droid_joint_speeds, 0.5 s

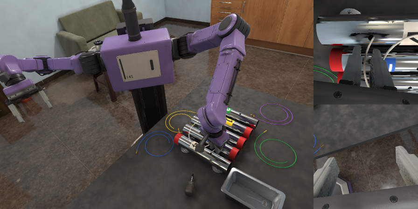R joints 100 111 109 123 93 86 -44, 411 -393 309, 58 40 -71, 57 -82 0, 94. L joints 128 30 32 93 99 81 -45, 524 268 84, -10 16 -98, -85 -52 0, 18. Torso joints 695. Base. Camera 970 81 737, -76 -3 -65, 8 99 -13

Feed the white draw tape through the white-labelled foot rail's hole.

[0.00, 0.00, 0.00, 0.00, 0.00, 0.00, 0.00, 0.00, 0.11, 0.00, 0.03, -0.02, 0.04, 0.12, -0.04, 0.81, 0.000, 0.000, 0.000, 0.000]
